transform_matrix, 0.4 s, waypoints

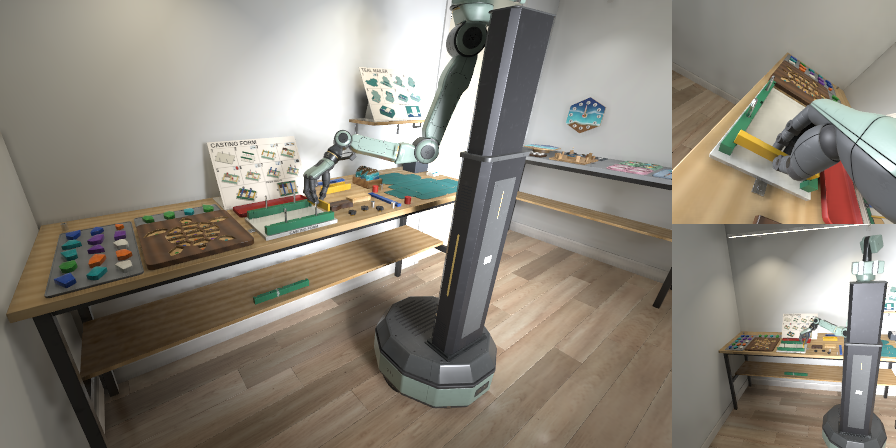R 289 507 72, -8 6 -99, 4 100 6, 5, tips 19 42 149, 31 65 150, 8 67 150, -13 52 67. Base. Camera -779 1112 488, 77 -50 -39, -54 -84 1
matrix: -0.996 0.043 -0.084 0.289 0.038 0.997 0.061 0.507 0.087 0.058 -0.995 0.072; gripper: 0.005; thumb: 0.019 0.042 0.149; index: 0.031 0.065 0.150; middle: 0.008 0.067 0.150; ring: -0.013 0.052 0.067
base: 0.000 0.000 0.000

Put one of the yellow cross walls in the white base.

matrix: -0.996 0.043 -0.084 0.288 0.038 0.997 0.062 0.508 0.087 0.058 -0.995 0.068; gripper: 0.000; thumb: 0.022 0.060 0.143; index: 0.028 0.054 0.146; middle: 0.007 0.059 0.146
